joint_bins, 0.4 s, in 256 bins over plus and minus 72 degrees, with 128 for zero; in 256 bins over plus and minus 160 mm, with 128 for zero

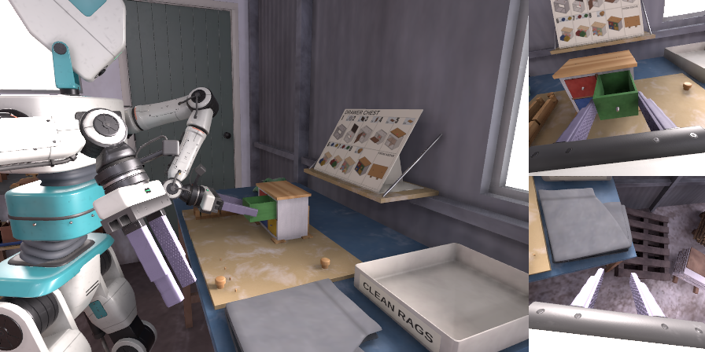R joints 104 80 -100 129 -112 80 49, 451 -363 183, 45 -14 -88, 0 -99 15, 55. L joints 106 1 -146 122 38 -99 -19, 503 180 124, 87 37 -34, 39 -92 0, 80. Torso joints 365. Base. Camera 601 -770 448, -5 97 -22, 100 5 0

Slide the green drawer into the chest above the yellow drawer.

128 128 128 128 128 128 128 109 128 129 128 127 127 129 127 141 128 128 128 128
